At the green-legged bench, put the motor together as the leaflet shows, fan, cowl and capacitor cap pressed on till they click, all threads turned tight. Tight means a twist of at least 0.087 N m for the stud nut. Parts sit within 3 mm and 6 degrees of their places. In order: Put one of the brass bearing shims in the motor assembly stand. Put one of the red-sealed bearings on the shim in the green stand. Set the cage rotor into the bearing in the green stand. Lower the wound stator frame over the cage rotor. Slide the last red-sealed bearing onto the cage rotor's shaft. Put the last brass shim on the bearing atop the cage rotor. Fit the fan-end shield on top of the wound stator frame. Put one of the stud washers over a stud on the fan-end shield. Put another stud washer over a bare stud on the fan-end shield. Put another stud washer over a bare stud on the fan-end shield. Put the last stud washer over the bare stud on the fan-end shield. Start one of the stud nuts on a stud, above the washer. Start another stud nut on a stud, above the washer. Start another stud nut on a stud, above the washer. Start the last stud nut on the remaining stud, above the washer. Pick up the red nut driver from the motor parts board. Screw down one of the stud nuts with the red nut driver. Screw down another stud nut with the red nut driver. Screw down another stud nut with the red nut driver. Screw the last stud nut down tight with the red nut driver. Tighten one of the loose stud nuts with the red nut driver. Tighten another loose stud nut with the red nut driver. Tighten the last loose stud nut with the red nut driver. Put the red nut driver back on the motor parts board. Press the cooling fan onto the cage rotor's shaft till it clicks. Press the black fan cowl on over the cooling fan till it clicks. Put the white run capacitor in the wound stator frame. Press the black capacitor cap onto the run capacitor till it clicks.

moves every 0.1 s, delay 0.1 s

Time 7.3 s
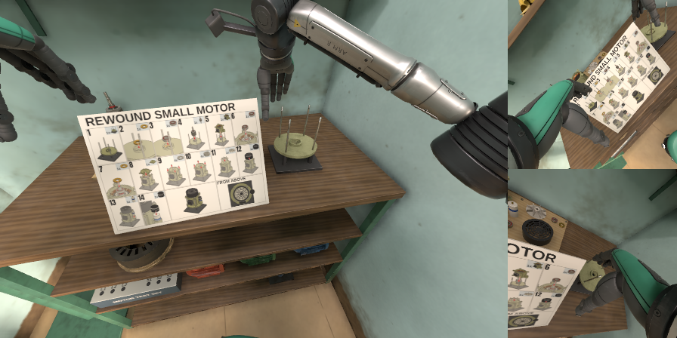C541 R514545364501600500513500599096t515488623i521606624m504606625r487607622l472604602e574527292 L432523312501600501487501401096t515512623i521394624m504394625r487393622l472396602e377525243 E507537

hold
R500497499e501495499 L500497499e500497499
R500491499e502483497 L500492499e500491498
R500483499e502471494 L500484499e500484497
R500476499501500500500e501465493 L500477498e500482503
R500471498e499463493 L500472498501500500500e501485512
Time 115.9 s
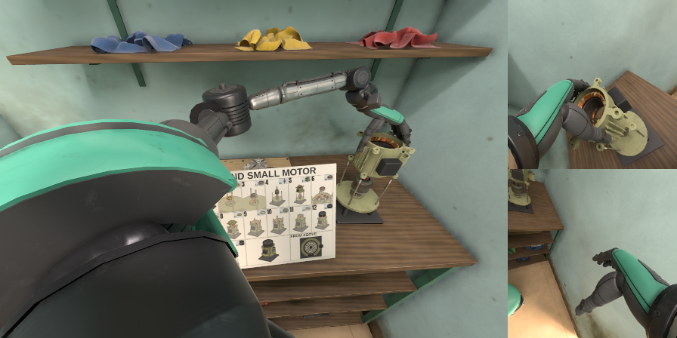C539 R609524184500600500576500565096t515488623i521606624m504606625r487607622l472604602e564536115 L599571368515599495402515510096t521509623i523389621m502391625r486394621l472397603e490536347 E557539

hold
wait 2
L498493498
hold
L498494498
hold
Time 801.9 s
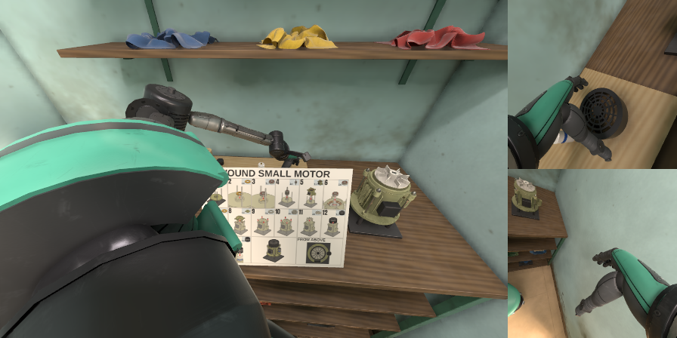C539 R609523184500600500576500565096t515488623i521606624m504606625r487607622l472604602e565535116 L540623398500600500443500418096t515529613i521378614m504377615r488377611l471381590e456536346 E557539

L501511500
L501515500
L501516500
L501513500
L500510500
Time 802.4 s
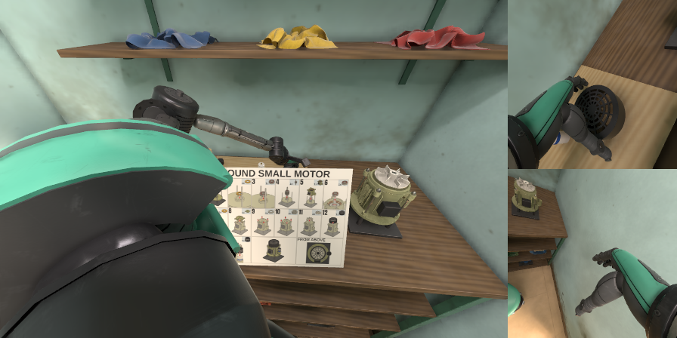C539 R609523184500600500576500565096t515488623i521606624m504606625r487607622l472604602e565535116 L540629398500600500443500418096t515529613i521378614m504377615r488377611l471381590e459538347 E557539

L500506500500500499500
L500504500
hold
hold
hold
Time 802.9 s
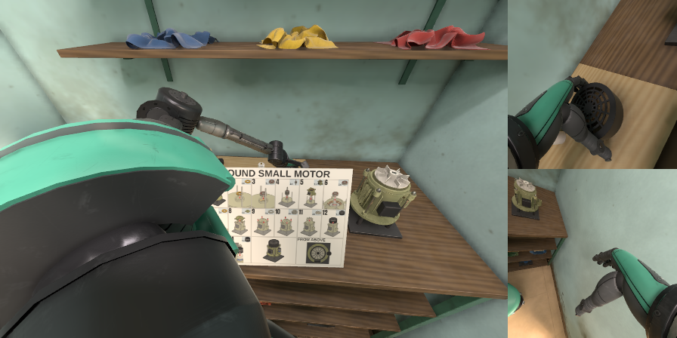C539 R609523184500600500576500565096t515488623i521606624m504606625r487607622l472604602e565535116 L540632398501600500443500418096t515529613i521378614m504377615r488377611l471381590e460539347 E557539

Lt500495503i500505504m500505504r500505504l501505505
hold
Li500506504m500505504r500506504l501505504
Li500502501m500506504r500506504l500505504
Lt500499501m500506503r500506504l500505504
Lt500499501m500506503r500505503l500505504
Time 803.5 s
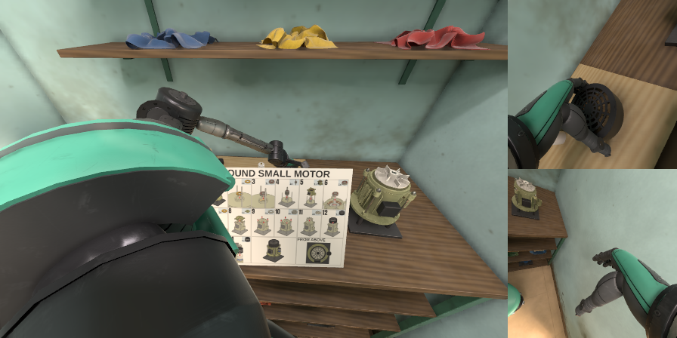C539 R609523184500600500576500565096t515488623i521606624m504606625r487607622l472604602e565535116 L540632398501600500443500418096t515524616i521382617m504383619r488383616l472387596e460539347 E557539

Lt500497502m500505503r500506503l500505504
Lt500496502m500499500r500506503l500505503
Lt500496502m500499499l500506504
Lt500496502r500505502
Lt500487504i499507503m500507502r500501500l500498499
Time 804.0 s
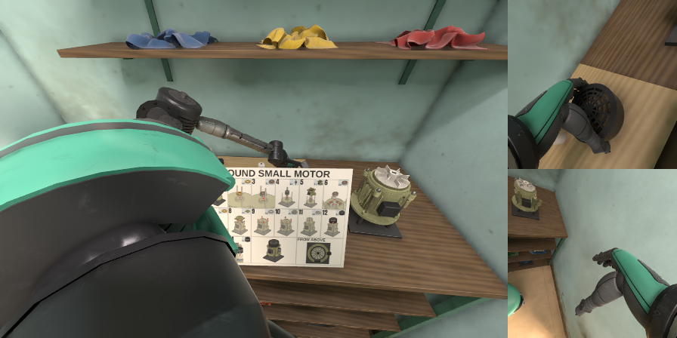C539 R609523184500600500576500565096t515488623i521606624m504606625r487607622l472604602e565535116 L540632398501600500443500418096t515520619i521383617m504386621r488391621l472396602e460539347 E557539

Lt501470506i499516506m500512503
Lt502453504i499525507m500517503r500503501
Lr500508502
Lt500456502i499524506m501519503r500510502l500501501
Lt499458502r501510503
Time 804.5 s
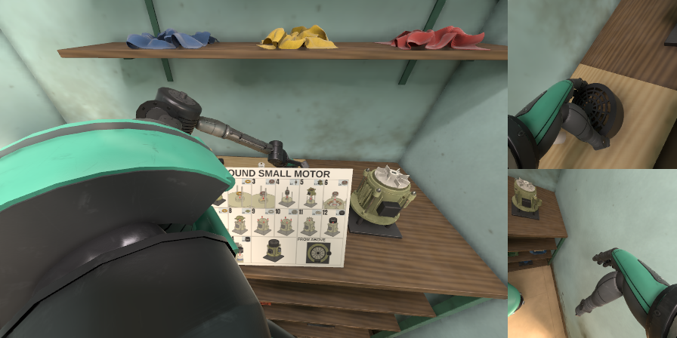C539 R609523184500600500576500565096t515488623i521606624m504606625r487607622l472604602e565535116 L540632398501600500443501418096t517513621i521386618m503387622r487391621l472394601e460539348 E557539

Lt498458502m501520503
Lt497458502i500524507r501509502
Lr501511503
L501499501
L501493501
L502484500t496458501r502513503
L504473498
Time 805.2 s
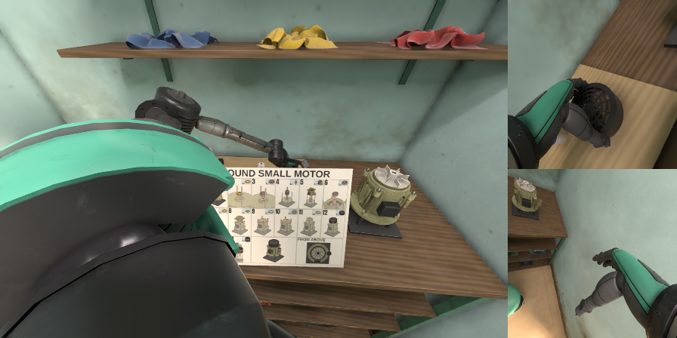C539 R609523184500600500576500565096t515488623i521606624m504606625r487607622l472604602e565535115 L540630398501600500443500418096t517513622i521385618m503386622r487390621l472395602e460538347 E557539

L509464494500501500500t495459501
L517457489500502500500
L524455486500503501500
L531456483500505501500t494459501m502522503r502514503
L536458480500508500500
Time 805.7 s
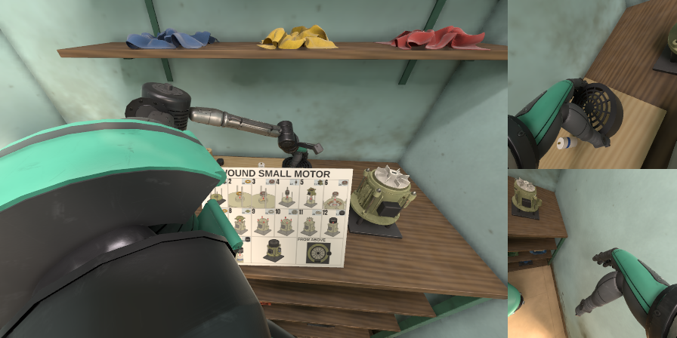C539 R609523184500600500576500565096t515488623i521606624m504606625r487607622l472604602e565535116 L546613394501600500441500419096t517512622i522385618m503386622r487390620l472395602e457535347 E557539

L539461477500512500500e517488504
Re501501500 L539463477500514500500e520488503
L539463477500516500500t494460501i499526507e523486503
L538465477500517501500
L540462477500517500500
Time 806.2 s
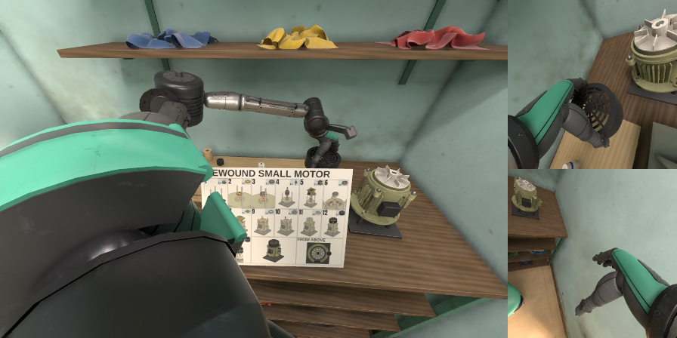C539 R609523184500600500576500565096t515488623i521606624m504606625r487607622l472604602e565535116 L566594383500600500426500433096t515512622i522385618m504386622r487390620l472395602e465530348 E557539

L540463476500517500500
L540465476500518500500
L541469476500518500500
L543478475500518500500
L542488475500518500500t496461501r502516504e537493494
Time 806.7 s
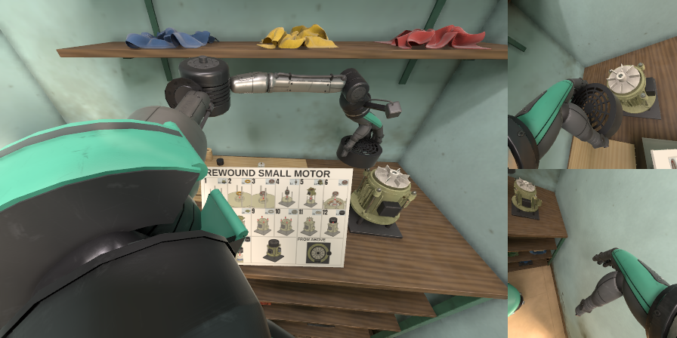C539 R609523184500600500576500565096t515488623i521606624m504606625r487607622l472604602e565535116 L588574370499600500408499462096t514512622i522385618m504385622r487389620l472395602e480524348 E557539

L540496476499518499500
L535502480500515499500
L529505483500513499500
L522507487500510500500
L516507490500507500500
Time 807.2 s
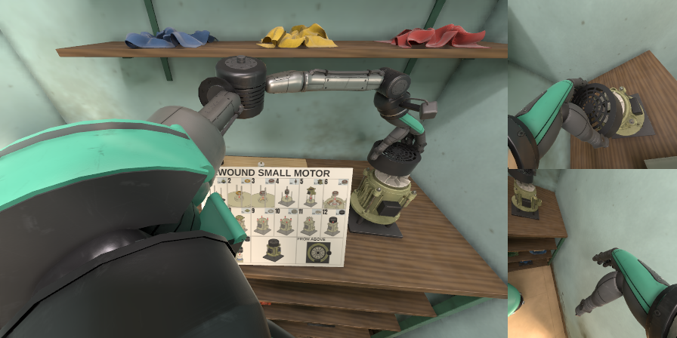C539 R609522184500600500576500565096t515488623i521606624m504606625r487607622l472604602e565535116 L606573359499600500401499489096t514512622i522385618m504386622r488390620l472395602e498523345 E557539

L511506493500505499500
L507504496500503499500t497462501i498526507r502517504
L504502499
hold
L500500499
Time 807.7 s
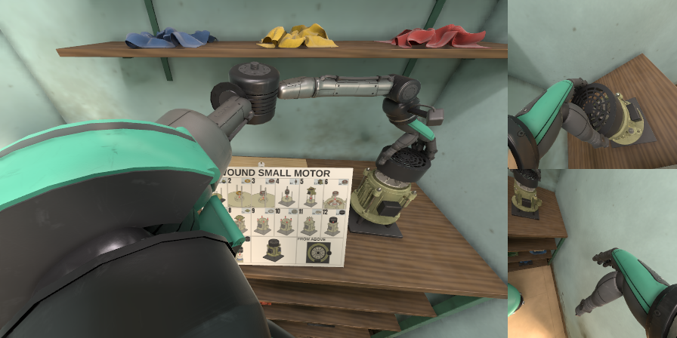C539 R609522184500600500576500565096t515488623i521606624m504606625r487607622l472604602e565535116 L611576356500600500400500495096t515512622i522385618m504386622r488390620l472395602e504526343 E557539

hold
hold
L499500500499500500500t497463501i498526507r502518504
L498502501498499500500
L497504502497498501500
L498505501497498501500
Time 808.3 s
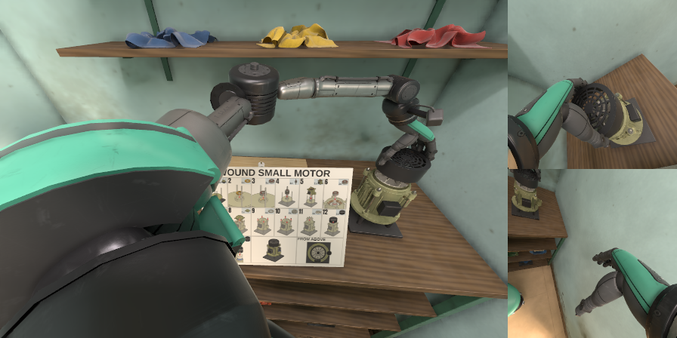C539 R609522184500600500576500565096t515488623i521606624m504606625r487607622l472604602e565535116 L611576356500600499400500495096t515512622i522385618m504386622r488390620l472395602e504526343 E557539

L499505500498499500500
L500505500
L499505500
L499505500t496464501r502519504
L500505500
